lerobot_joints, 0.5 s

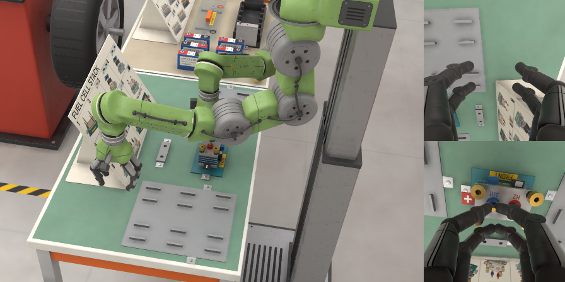R joints -49 -28 54 87 121 147 71, 287 47 92, -1 1 -100, -15 99 1, 1, tips 19 -9 145, 18 8 146, -18 6 145, -18 -5 146. L joints 18 -10 67 52 125 141 -75, 489 327 135, 0 0 -100, 100 -5 0, 60, tips 18 38 147, 18 -38 146, -18 -38 146, -18 38 147. Torso joints 821. Base. Camera 117 1385 1296, 8 -73 -67, -99 -16 5
{"right_j1.pos": -49.1, "right_j2.pos": -28.5, "right_j3.pos": 54.1, "right_j4.pos": 86.8, "right_j5.pos": 121.5, "right_j6.pos": 146.8, "right_j7.pos": 71.3, "right_grip.pos": 1, "right_thumb_x.pos": 18.8, "right_thumb_y.pos": -8.9, "right_thumb_z.pos": 145.4, "right_index_x.pos": 18.4, "right_index_y.pos": 8.1, "right_index_z.pos": 145.8, "right_middle_x.pos": -18.4, "right_middle_y.pos": 6.1, "right_middle_z.pos": 145.3, "right_ring_x.pos": -18.4, "right_ring_y.pos": -5.3, "right_ring_z.pos": 145.5, "left_j1.pos": 17.6, "left_j2.pos": -10.4, "left_j3.pos": 67.4, "left_j4.pos": 52.5, "left_j5.pos": 125.2, "left_j6.pos": 141.0, "left_j7.pos": -75.5, "left_grip.pos": 47, "left_thumb_x.pos": 18.3, "left_thumb_y.pos": 37.7, "left_thumb_z.pos": 146.7, "left_index_x.pos": 18.4, "left_index_y.pos": -37.9, "left_index_z.pos": 146.5, "left_middle_x.pos": -18.4, "left_middle_y.pos": -37.8, "left_middle_z.pos": 146.4, "left_ring_x.pos": -18.4, "left_ring_y.pos": 37.8, "left_ring_z.pos": 146.7, "t1.pos": 821.0, "forward.pos": 0.0, "left.pos": 0.0, "turn_left.pos": 0.0}

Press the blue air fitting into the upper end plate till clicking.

{"right_j1.pos": -49.4, "right_j2.pos": -29.5, "right_j3.pos": 55.1, "right_j4.pos": 86.9, "right_j5.pos": 120.2, "right_j6.pos": 147.6, "right_j7.pos": 70.9, "right_grip.pos": 0, "right_thumb_x.pos": 18.7, "right_thumb_y.pos": 0.5, "right_thumb_z.pos": 142.5, "right_index_x.pos": 18.4, "right_index_y.pos": -7.4, "right_index_z.pos": 139.4, "right_middle_x.pos": -18.4, "right_middle_y.pos": -4.8, "right_middle_z.pos": 140.1, "right_ring_x.pos": -18.4, "right_ring_y.pos": 5.8, "right_ring_z.pos": 140.3, "left_j1.pos": 17.6, "left_j2.pos": -10.4, "left_j3.pos": 67.8, "left_j4.pos": 52.3, "left_j5.pos": 124.9, "left_j6.pos": 141.4, "left_j7.pos": -75.7, "left_grip.pos": 48, "left_thumb_x.pos": 18.3, "left_thumb_y.pos": 37.6, "left_thumb_z.pos": 146.7, "left_index_x.pos": 18.4, "left_index_y.pos": -38.4, "left_index_z.pos": 146.2, "left_middle_x.pos": -18.4, "left_middle_y.pos": -38.1, "left_middle_z.pos": 146.4, "left_ring_x.pos": -18.4, "left_ring_y.pos": 38.7, "left_ring_z.pos": 146.7, "t1.pos": 819.5, "forward.pos": 0.0, "left.pos": 0.1, "turn_left.pos": 0.0}
